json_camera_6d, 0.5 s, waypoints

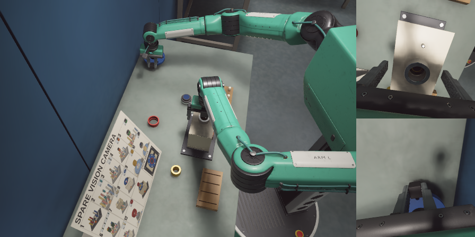R -135 -281 1471, -4 56 83, -100 -10 1, 23. L 104 3 1164, -4 55 83, 98 18 -7, 110. Base. Camera 1115, 3 -55 -83
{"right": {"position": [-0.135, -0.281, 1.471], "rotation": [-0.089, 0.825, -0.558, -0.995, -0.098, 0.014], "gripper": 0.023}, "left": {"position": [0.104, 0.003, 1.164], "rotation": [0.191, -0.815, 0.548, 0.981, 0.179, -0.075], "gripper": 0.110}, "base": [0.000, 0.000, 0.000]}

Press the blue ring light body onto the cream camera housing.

{"right": {"position": [-0.075, -0.250, 1.384], "rotation": [0.549, 0.715, -0.433, -0.834, 0.438, -0.335], "gripper": 0.000}, "left": {"position": [0.070, 0.027, 1.094], "rotation": [-0.389, -0.776, 0.497, 0.920, -0.305, 0.245], "gripper": 0.061}, "base": [0.000, 0.000, 0.000]}
